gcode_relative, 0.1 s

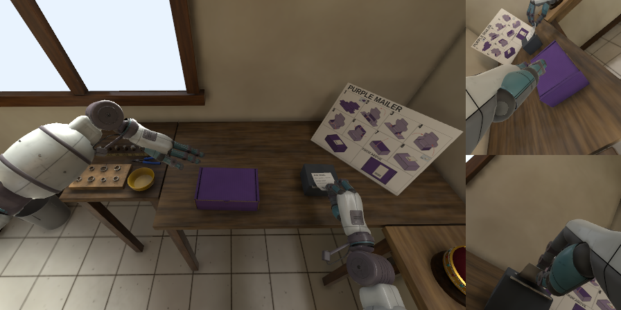R 507 -345 113, 85 -4 -53, 53 -2 85, 0, tips 22 51 152, 30 67 154, 6 69 154. L 604 243 151, 15 0 -99, -2 100 -1, 35, tips 72 -128 92, 38 -177 120, 6 -189 126. Base. Head 0 49. Camera 130 0 727, 66 0 -75, 0 -100 0

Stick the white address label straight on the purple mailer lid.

T1 G91 G1 X-0.6 Y-0.2 Z3.8
T2 G91 G1 X0.0 Y0.0 Z0.0 A0.0 B0.0 C0.0 S35.3
